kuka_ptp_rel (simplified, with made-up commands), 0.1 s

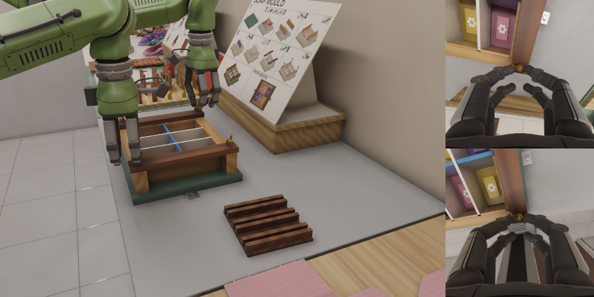R joints -16 -36 70 70 133 130 -111, 397 -108 101, 0 0 -100, -16 -99 0, 13, tips 18 -15 146, 18 14 147, -18 14 146, -18 -14 146. L joints -9 36 8 54 138 122 67, 626 114 103, 0 0 -100, -18 98 0, 14, tips 18 15 147, 18 -15 147, -18 -14 147, -18 14 147. Torso joints 790. Base. Camera 351 -714 407, 33 83 -45, 93 -37 -1

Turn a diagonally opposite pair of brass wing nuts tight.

R: PTP_REL {A1 -0.16, A2 1.93, A3 -2.57, A4 1.40, A5 -0.16, A6 0.71, A7 12.32}
R: GRIP(11.7)
L: PTP_REL {A1 -0.30, A2 -0.69, A3 1.12, A4 -0.34, A5 0.51, A6 -0.15, A7 -12.16}
L: GRIP(13.3)
